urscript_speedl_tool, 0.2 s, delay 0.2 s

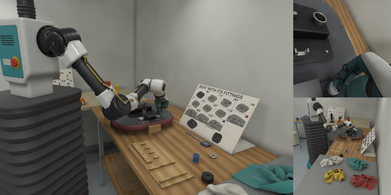R 86 396 1107, 1 100 1, 31 -2 95, 0, tips 16 47 122, 25 49 123, 6 48 123, -10 41 58, -22 41 52. Base. Camera 473, 0 26 97, 100 -2 0

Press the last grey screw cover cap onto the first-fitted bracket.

speedl(in_tool([0.002, -0.001, -0.038, 0.00, 0.00, 0.00]), a=5)
rq_move(254)
set_thumb([0.000, 0.000, 0.000])
set_index([0.000, 0.000, 0.000])
set_middle([0.000, 0.000, 0.000])
set_ring([0.001, 0.005, -0.005])
set_little([0.000, 0.000, 0.000])
set_base([0.000, 0.000, 0.00])
